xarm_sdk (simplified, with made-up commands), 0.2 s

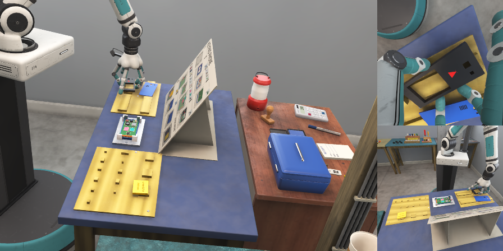R 356 343 17, 0 0 -100, 91 41 0, 62, tips 0 -39 143, 107 -35 134, 23 32 143, -23 32 143, -108 -35 134. Base. Camera 1024 -1135 786, -21 84 -51, 94 31 12
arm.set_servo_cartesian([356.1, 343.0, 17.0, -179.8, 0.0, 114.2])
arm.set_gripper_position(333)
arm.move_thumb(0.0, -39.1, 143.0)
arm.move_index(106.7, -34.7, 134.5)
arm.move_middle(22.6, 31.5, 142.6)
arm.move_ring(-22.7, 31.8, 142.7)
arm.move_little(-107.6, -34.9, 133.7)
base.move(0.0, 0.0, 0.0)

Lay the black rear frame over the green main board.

arm.set_servo_cartesian([356.1, 343.1, 17.0, -179.8, 0.0, 114.2])
arm.set_gripper_position(250)
arm.move_thumb(0.0, -34.1, 140.3)
arm.move_index(100.8, -32.7, 139.4)
arm.move_middle(20.2, 27.6, 141.1)
arm.move_ring(-20.0, 27.7, 140.6)
arm.move_little(-101.6, -33.0, 138.7)
base.move(0.0, -0.1, 0.0)
